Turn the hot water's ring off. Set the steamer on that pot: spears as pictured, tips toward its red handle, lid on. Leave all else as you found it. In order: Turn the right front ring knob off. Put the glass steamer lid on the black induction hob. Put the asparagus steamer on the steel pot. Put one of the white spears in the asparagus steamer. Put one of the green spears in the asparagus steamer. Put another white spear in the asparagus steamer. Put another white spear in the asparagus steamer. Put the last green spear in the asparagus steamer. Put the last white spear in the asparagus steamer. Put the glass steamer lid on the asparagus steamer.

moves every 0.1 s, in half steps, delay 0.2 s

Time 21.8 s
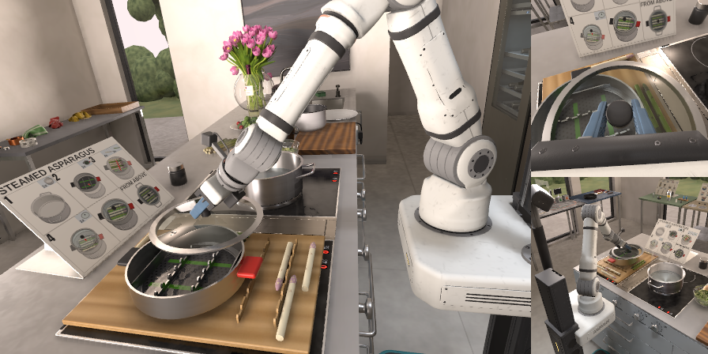C524 R454594415434567535547500588035e559493414

R573484597500520500500
R573484597502520499500
R573486597502520499500
R573486597500518500500
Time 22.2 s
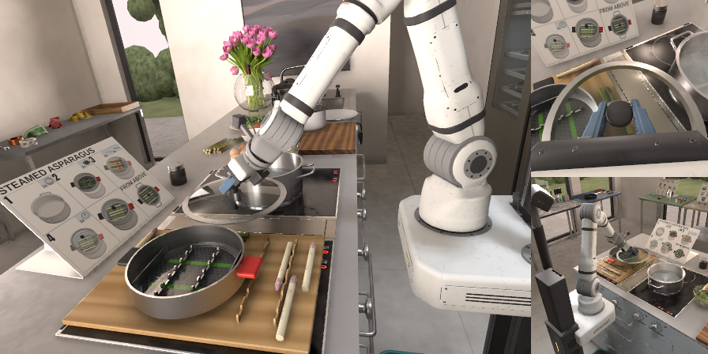C524 R470590438441567545561501579035e570488421

R573486597500518500500
R575486596500520500500
R575488596500520500500
R575488596500520500500
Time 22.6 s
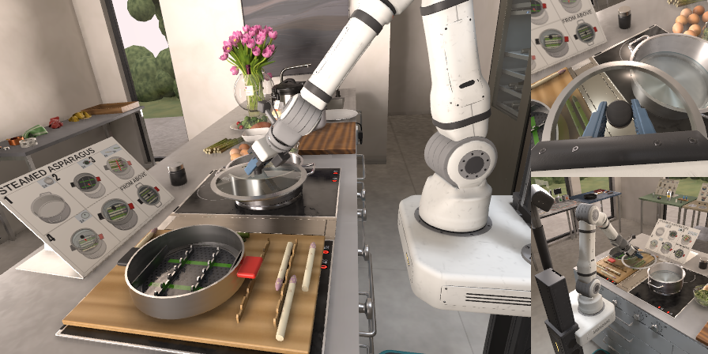C524 R485588458447567552570500571035e582484426

R575488596502520499500
R574490594502520499500
R576492594500520500500
R577492596500522500500
